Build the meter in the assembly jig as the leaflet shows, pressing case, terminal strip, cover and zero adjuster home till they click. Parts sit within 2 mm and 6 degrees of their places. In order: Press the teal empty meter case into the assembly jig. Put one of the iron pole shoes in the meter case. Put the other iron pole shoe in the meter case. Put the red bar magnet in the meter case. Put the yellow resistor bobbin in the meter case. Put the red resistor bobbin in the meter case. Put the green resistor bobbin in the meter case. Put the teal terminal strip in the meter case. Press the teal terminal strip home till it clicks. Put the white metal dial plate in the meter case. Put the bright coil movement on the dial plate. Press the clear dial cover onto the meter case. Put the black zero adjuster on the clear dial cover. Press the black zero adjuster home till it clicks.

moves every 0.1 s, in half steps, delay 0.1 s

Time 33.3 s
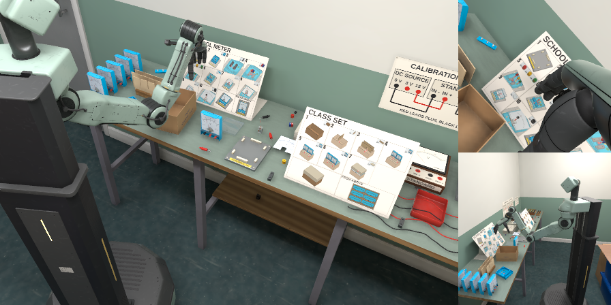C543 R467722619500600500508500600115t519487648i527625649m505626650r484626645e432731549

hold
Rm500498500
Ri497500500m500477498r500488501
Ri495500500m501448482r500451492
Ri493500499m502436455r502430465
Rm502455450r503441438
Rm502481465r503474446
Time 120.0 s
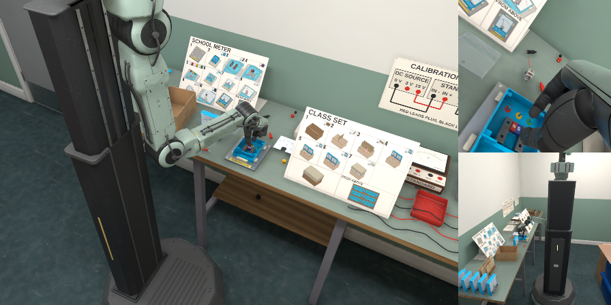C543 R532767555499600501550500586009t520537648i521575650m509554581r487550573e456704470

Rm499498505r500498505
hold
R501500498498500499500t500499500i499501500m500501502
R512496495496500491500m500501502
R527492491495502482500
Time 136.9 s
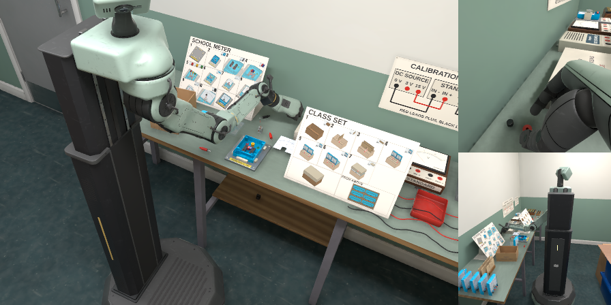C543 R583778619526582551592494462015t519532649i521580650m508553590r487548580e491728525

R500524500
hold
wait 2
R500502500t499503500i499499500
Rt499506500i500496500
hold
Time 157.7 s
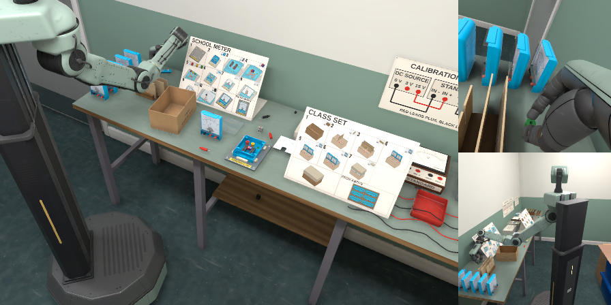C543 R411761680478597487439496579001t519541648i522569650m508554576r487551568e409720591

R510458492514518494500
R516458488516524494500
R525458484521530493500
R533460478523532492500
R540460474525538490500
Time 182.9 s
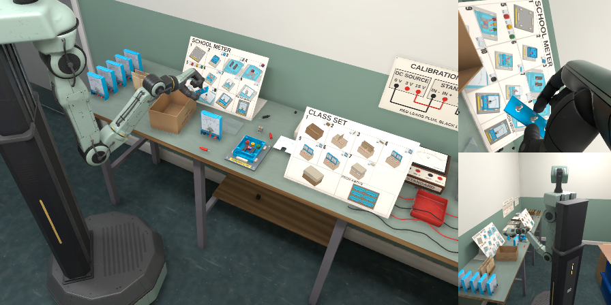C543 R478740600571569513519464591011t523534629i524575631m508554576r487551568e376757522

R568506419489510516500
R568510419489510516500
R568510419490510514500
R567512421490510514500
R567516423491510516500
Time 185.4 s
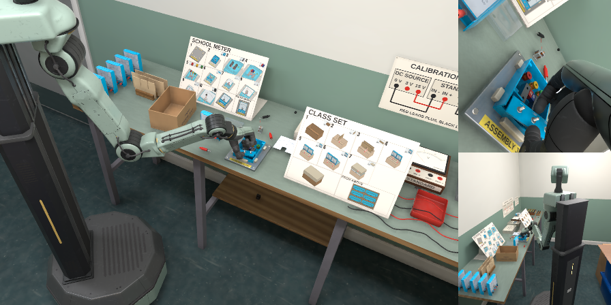C543 R525776543536592485547496588012t522533628i524574630m508553580r487550571e413749521

hold
R499502502503506503500
R501502502506514508500
R503502503506514508500
R501502502507510506500
hold
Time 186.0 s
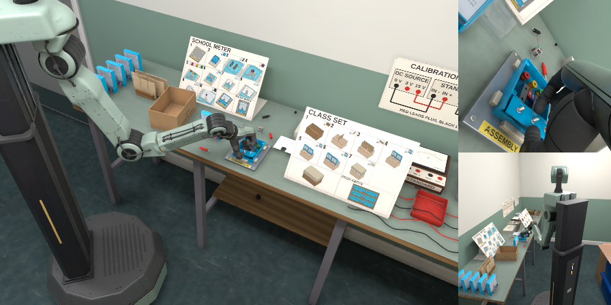C543 R526776544531594486554495584012t521533628i524574630m508553580r487550571e414749521

R500500500499502502500
hold
R500500500500500500500
hold
hold
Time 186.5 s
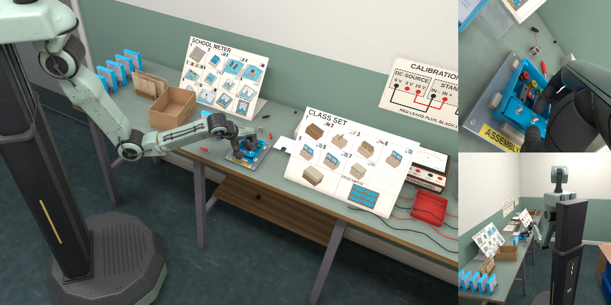C543 R525777544529595487556495583012t521532629i524574630m508553580r487550571e414749521

R502502501503502505500
R502504501506502510500
R502504499506502510500
R502502499504502507500
R499500502501500504500
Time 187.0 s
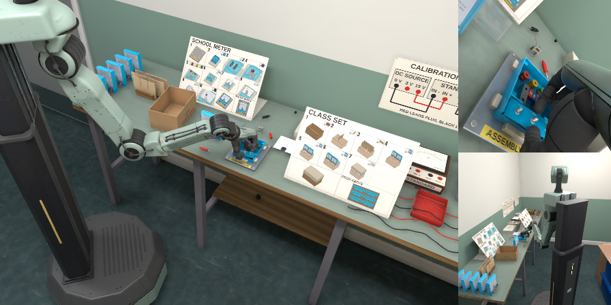C543 R526778544524597489557495582012t521532629i524574630m508553580r487550571e417748521

R497500503
R498502501501500502500
R498502499503500505500
R501502498504500507500
R502502501504500507500
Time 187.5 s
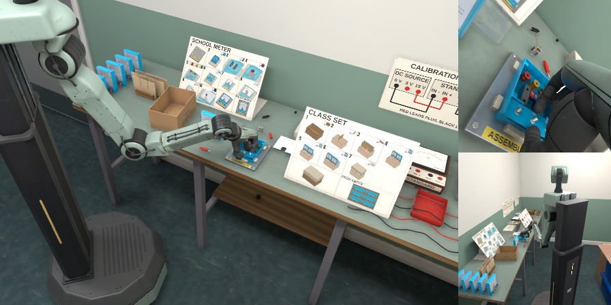C543 R525778544520598491557496582012t521532629i524574630m508553580r487550571e418747520

R502502501
R501500502t501503499r500500501
R501502502m500500499r499500500
R502504501t501504498i501497499m500500498r500501499
R502504501i501496498m500500497r500501497
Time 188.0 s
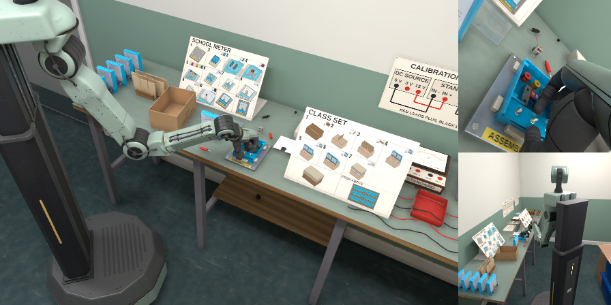C543 R525779544517598492557497582012t521533629i524574630m508553580r486550571e420746520

R502506501t501504498i501495498
Ri501494498m500501498
hold
R501508502t501504497
hold
R501504502
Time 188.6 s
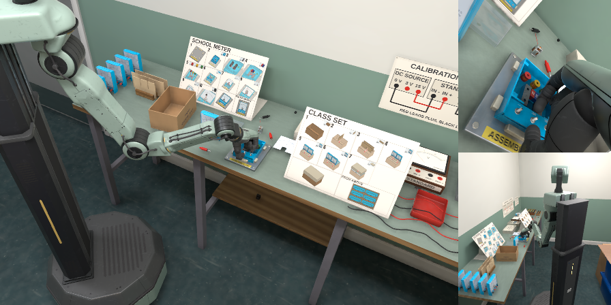C543 R525779544517598493557496582012t521534629i524575631m508554576r486551568e420746520

R501492502497502495500
R502480501494502490500
R502482501496500493500
R502492501
hold
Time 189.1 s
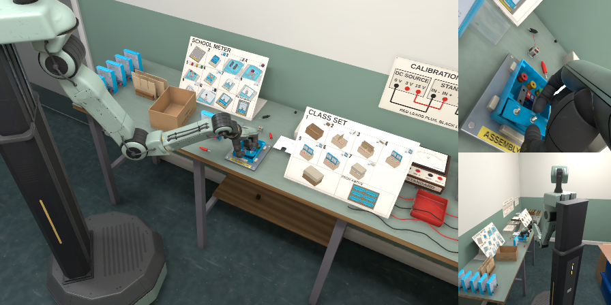C543 R526776544521597490557496582011t521534629i524575631m508554576r486551568e419747521

hold
R502502501506504502500
R502502499511506505500
R504502499513506506500
R504504499511506505500
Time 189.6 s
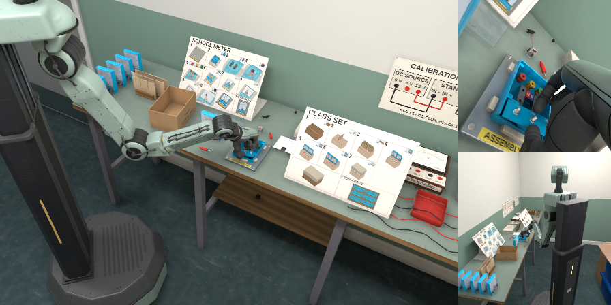C543 R526776543518598494559494581011t521534629i524575631m508554576r486551568e419746520

hold
hold
hold
R501500502499502502500
R501502504500504506500
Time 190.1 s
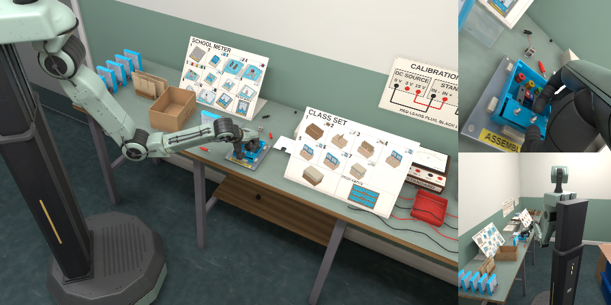C543 R526777543516599498560492579011t521534629i524575631m508554576r486551568e420746519

R500502506500504506500
R498502508
R495502509501502502500
R496504507503502505500
R499504504502500507500
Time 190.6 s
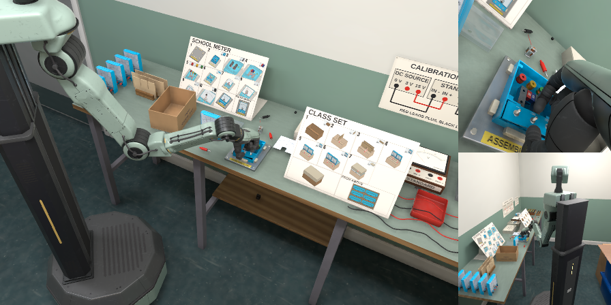C543 R525777544513599498562494579012t520534630i524575631m508554576r486551568e421746519

R501502502504500507500t503504497i500494497r500501499
R503502505505502505500
R505500505501502502500
R505500505
R505502505
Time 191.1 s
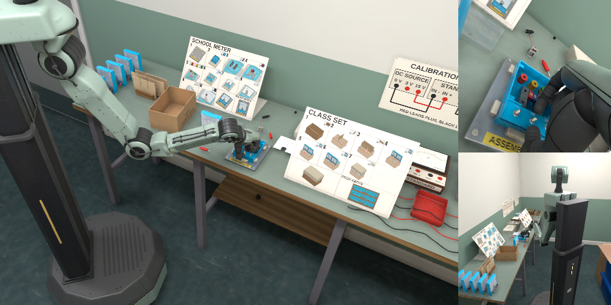C543 R525778544508600500562495579012t521533630i524575631m508554576r486552567e423744519

R503504505
R503506505
hold
hold
R503492503497502495500
R503480503494502490500
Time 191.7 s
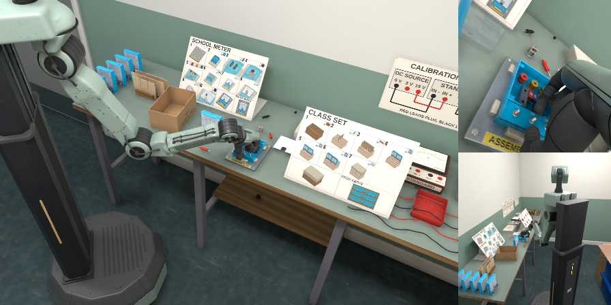C543 R525778544508600500562495579012t521533630i524575631m508554576r486552567e423744519

R504480501496502491500
hold
hold
hold
R504502501506506502500
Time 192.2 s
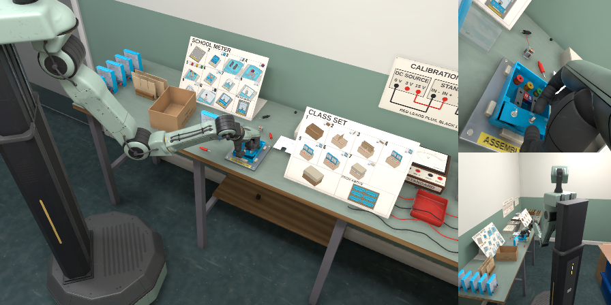C543 R526776544513599497562494579012t522533630i524575631m508554576r486552567e422745519

R504504499512510503500
R504504499512510501500
R506504502508508500500t503506495i501495498
R503502503504506501500
hold
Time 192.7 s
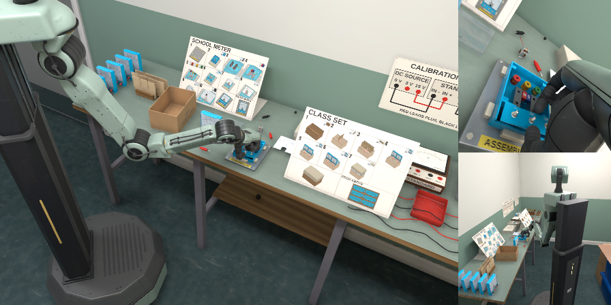C543 R526777543511599504566490574013t521533630i524576631m508554576r486552567e421745518

hold
hold
R500504506504502501500
R498506506506504502500
R496506507
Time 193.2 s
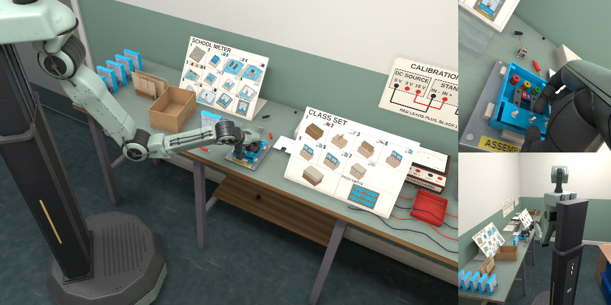C543 R526777543511599506567489574013t521533629i524576631m508554576r486552567e421745518

R494506509501502502500
R495506509503502505500
R500504506503502505500
R501504504504502507500
R502504507504502507500
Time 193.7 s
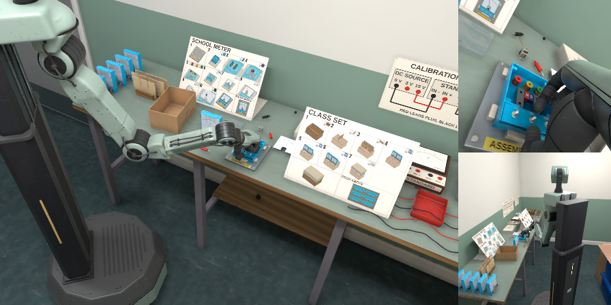C543 R525778544507599508568489573013t520533629i524576631m508554576r486552567e421746518

R504504507
R506500508
R506502508
hold
R505504505
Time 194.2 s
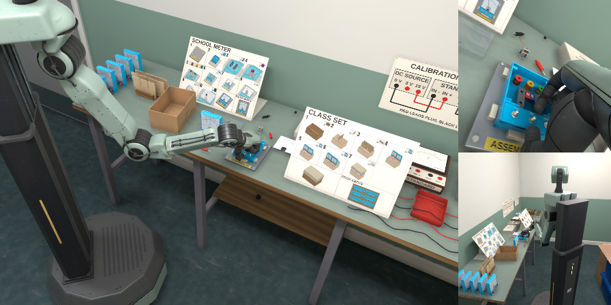C543 R525779544505599510568490573013t521533630i524576631m508554576r486552567e422745517

R505506505
Rt502505497i501494497
Ri500498499
hold
hold
R501502502500500500500
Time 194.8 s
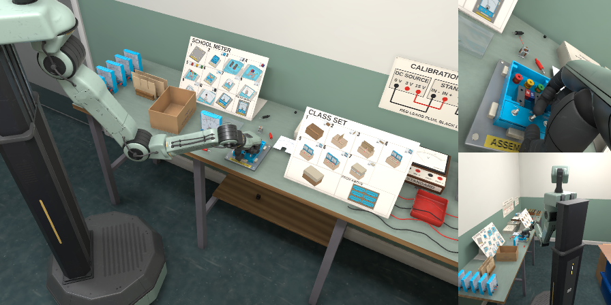C543 R525779543505599510568490572008t522534629i525569628m508554576r486552567e422745517

hold
hold
Rt500502498
R500500500500500500500
hold
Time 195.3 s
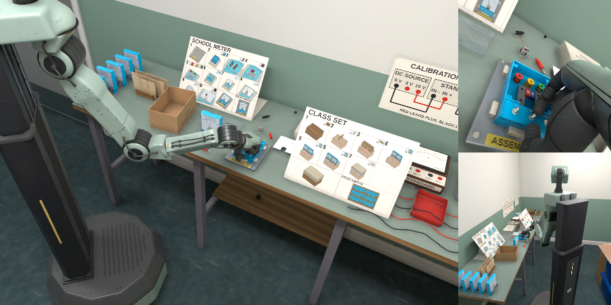C543 R525779543505599510568490573007t522536629i525569628m508554576r486552567e422745517

R501500502t500505499i500497500
hold
R500500500i500497500
Rt501506497i501496499
Rt501507498i501495499
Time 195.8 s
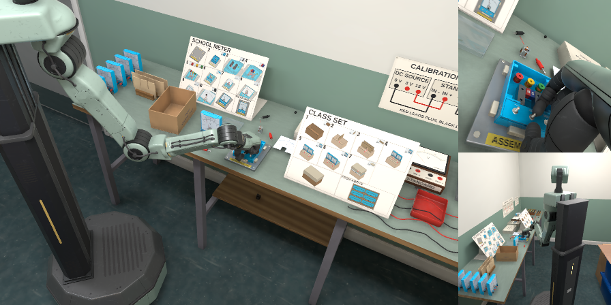C543 R525779543505599510568490573005t522537629i525568629m508554576r486552567e422745517

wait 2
Rt500504498i500497498
Rt500500499i500500499
Rt500499500i500501500
Rt500499500
Rt500498500i500502500
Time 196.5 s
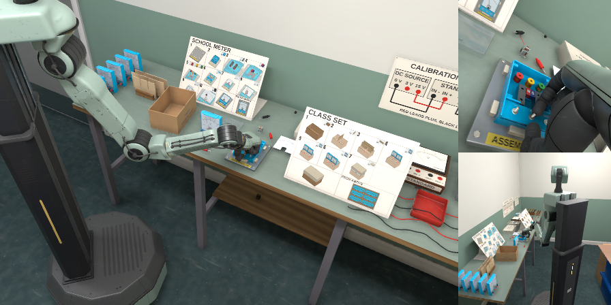C543 R525779543505599510568490573005t522537629i525568630m508554576r486552567e422745517

Rt500498500i500502500
Rt500496500i499505500m500500501r500500501
Rt500494500i498510501m500499506r500498505
Rt500493500i498512501m500498509r500499506
Rt500497500m500498509r500499506
Rm500500506r500499506
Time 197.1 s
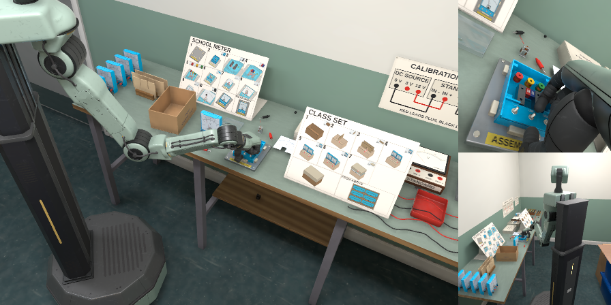C543 R525779543505599510568490573017t522529629i523579631m508553582r486551572e422745517

Rt500502500m500500504r500498505
Rr500498504
Rm500500502
hold
Rr500500501
hold
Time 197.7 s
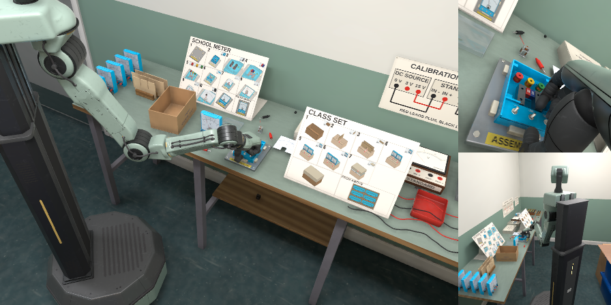C543 R525779543505599510568490573019t522530629i523583631m508552590r486548579e422745517

R501498502498498499500
R504492509495492496500
R501488513491486494500
R498492508487476488500
R495496503485472488500
R496496501486476490500
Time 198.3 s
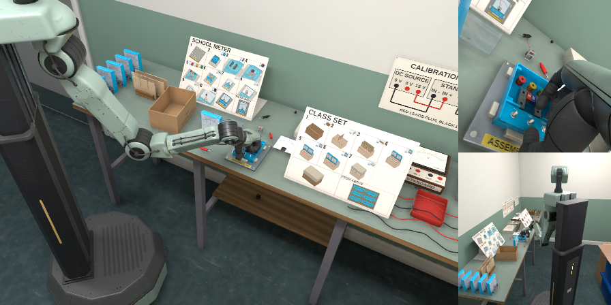C543 R525778544510599503559492581018t522530629i523583631m508553590r486548580e423744518

R496498499491484494500
R498500499
hold
hold
Rt500503500i500497500
Rt500506500i501493500
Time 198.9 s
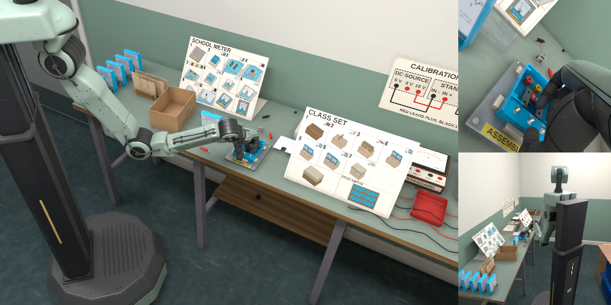C543 R525777544515599498548494588018t522530629i523583631m508553590r486548580e424744518

Rt500509500i501495500
Rt500508500i501495500
Rt500503500
Rt500496499i500497499m500500499r500500499
Ri500499500m499500500r501500500
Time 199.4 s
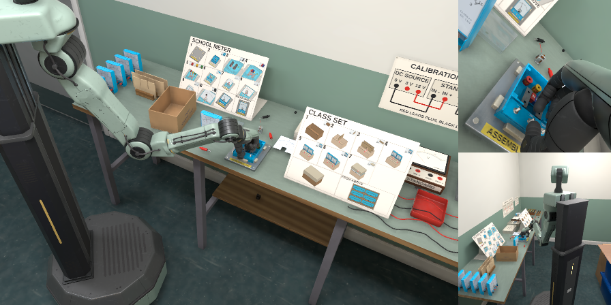C543 R525777544515599498548494588005t522539629i524575631m508553590r486548580e424744518

Rt500499500i500497500r500500501
Rt500503500r500500501
Rt500504500i500498500
Rt500500499m501500500
Rt500501499i500497499m501500499r500500498
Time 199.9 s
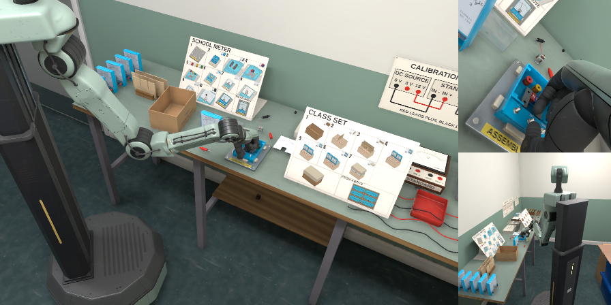C543 R525777544515599498548494588005t522538628i524572631m508552589r487548580e424744518

Rt500501500i500499500m501500500r500500499
Rt500499500
R500502500t500502500i500498499m500500499r500500499
R500506500t500502501i500501500m499500501r500500501
R500508500
R500508500
R500510500
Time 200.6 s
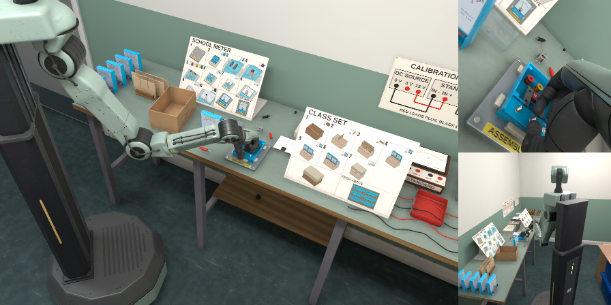C543 R525778544515599498548495588002t522540629i524572630m508552590r487548580e423744518

R500510500
R500514500
R500518500
R500522500
R500524500t501500500i500499500m500500499
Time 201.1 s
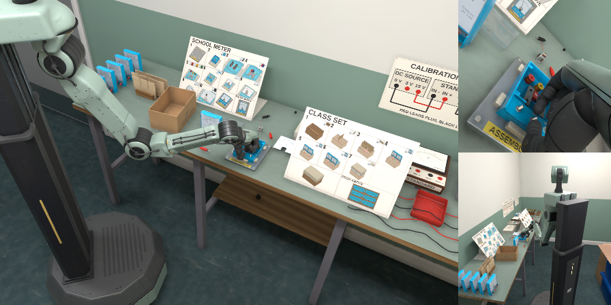C543 R525779544515599499548494588002t522541628i524572630m508552590r487548580e423744518

R500528500t500502500i500497500m500500497r500500498
R500532500t501505499i501495499m500499496r500500496
Rm500500496
R498524499m500500496r500500496
R498518501m500500496r500500497
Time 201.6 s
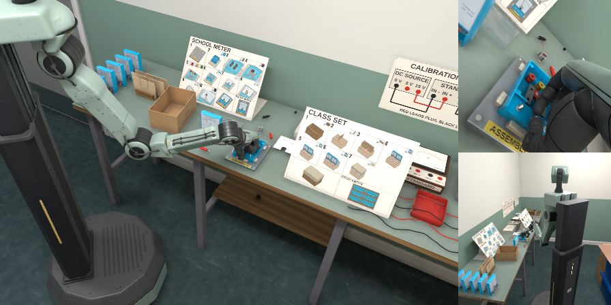C543 R525780544515599499548494588000t522544625i525569627m508552585r487548576e423744518

R498512501m500500496r500500497
Rm500500496r500501497
R498512501t500500501i499500501m501500496r500501497
Rt500500502i499501502r500501497
Rt500499502m500501499r500501498
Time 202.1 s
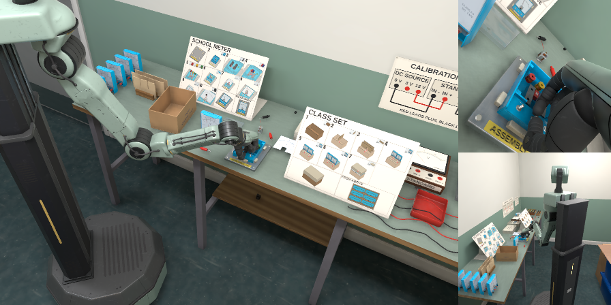C543 R525780544515599498548494588000t522544626i525568628m508552579r487549571e423744518

Rt500498502m500501502r500501501
R499506502m500500504r500500503
R499500502i499502502m500500505r500499504
R499498502m500500504r500499504
R498500499t500498501i499503501m500500503r500499503
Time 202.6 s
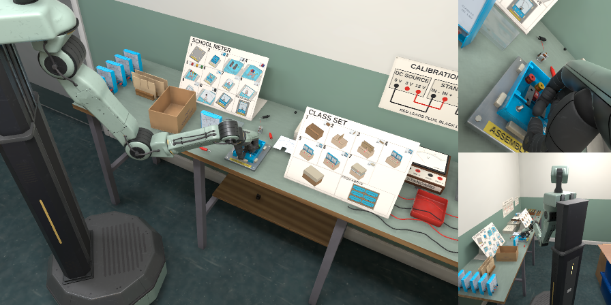C543 R525779544515599498548494588000t522543627i525568629m508553583r487549573e423744518

Rm500500503r500500503
Rr500500502
Ri500501501m499500502
Rr500500501
R502492501m500500501
R500474500m500500501
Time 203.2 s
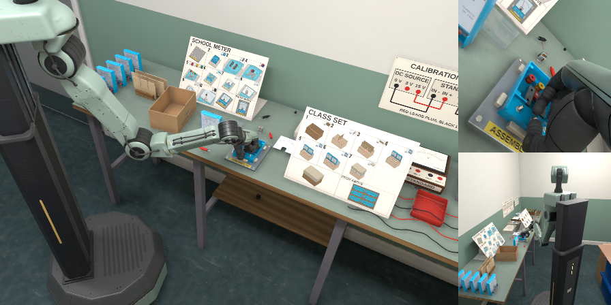C543 R525779544514599498548494588001t522542628i524571630m508552587r487549577e423744518

R500456500t500499501i499501501m500500503r500499502
R500452500
R500470500i500501500
R502490501r500500501
hold
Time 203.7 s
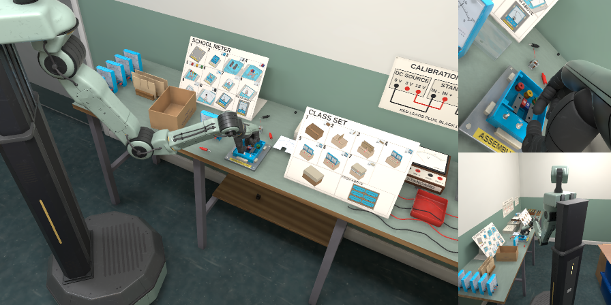C543 R525770544515599498548494588002t522541629i524572631m508552590r487548579e425743518

R500500500
Rt501496505i499505507
Rt500482516i496521517
Rt501462520i495540518
Rt497459513i497540509
Rt498467503i500529500
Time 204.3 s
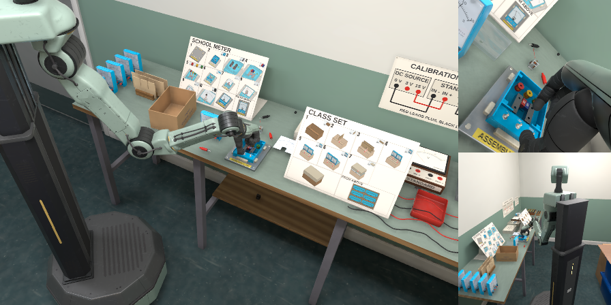C543 R525770544515599498548494588034t522521646i520596649m508552590r487548580e425743518

Rt498484498
Rt499492498
hold
hold
hold
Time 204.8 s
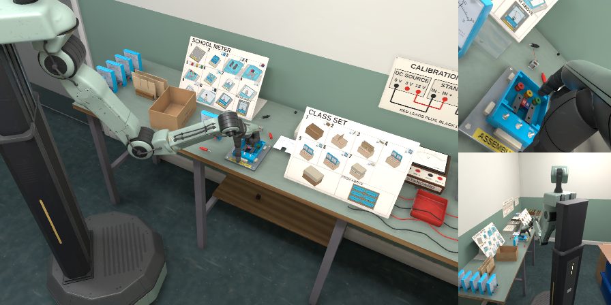C543 R525770544515599498548494588082t519487648i520625648m508552590r487548580e425743518

R503492503502508499500t500501501i499493502
R511484507506520500500t500505501i499490501
R524480517510532501500t500508501i500492501
R538480529513540499500t500505501
R547482534513544499500
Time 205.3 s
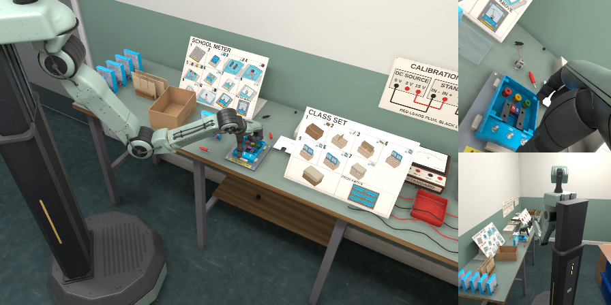C543 R529767547514599501563490577072t519492648i519615650m508552590r487548580e425743519

R551482535515546500500
R553482535516546502500
R552484531516548502500
R553488527514548502500
R551492524514546502500t500499500i500497501m500500499r500500499
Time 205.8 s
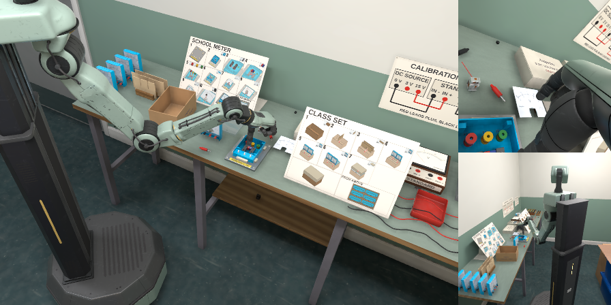C543 R543762556514599509590484540071t520494649i520615650m508552590r487548580e429741525

R550494520514548504500t500504501i500492501m500500497r500501497
R547498517513548506500t500502500i500501500m501500500r500501500
R543502516513546506500t500502499i500503499m500500501r500500501
R542508512513546506500t500501499
R537518510512546508500t500501500i500497500
